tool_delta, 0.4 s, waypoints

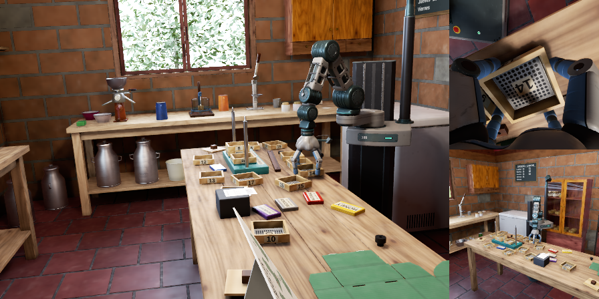R 360 531 1828, 0 100 0, -87 0 -49, 115, tips 0 -66 157, 67 0 158, 0 68 157, -67 0 158. Base. Camera 567, -1 22 97, 100 5 0

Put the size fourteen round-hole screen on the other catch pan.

R466515450500500501485t500515499i475500499m500474498r526500498 B500500500
